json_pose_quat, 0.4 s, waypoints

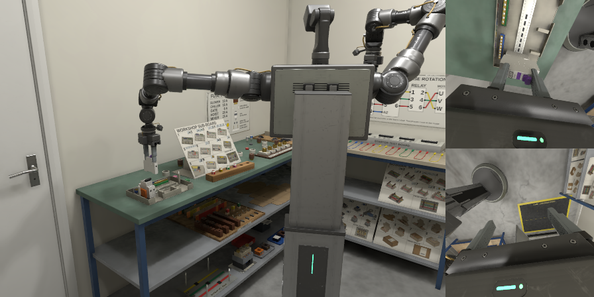R 419 -260 531, 0 0 -100, 90 -44 0, 110. L 124 744 187, 0 0 -100, -48 -88 0, 44. Base. Camera -1312 98 635, 95 20 -25, 20 -98 -1
{"right": {"position": [0.419, -0.260, 0.531], "rotation": [0.001, -0.847, -0.531, 0.001], "gripper": 0.110}, "left": {"position": [0.124, 0.744, 0.187], "rotation": [0.001, 0.968, -0.249, 0.000], "gripper": 0.044}, "base": [0.000, 0.000, 0.000]}

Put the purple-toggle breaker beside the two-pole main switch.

{"right": {"position": [0.420, -0.260, 0.531]}, "left": {"position": [0.134, 0.747, 0.125], "rotation": [0.001, 0.967, -0.253, 0.000], "gripper": 0.034}}
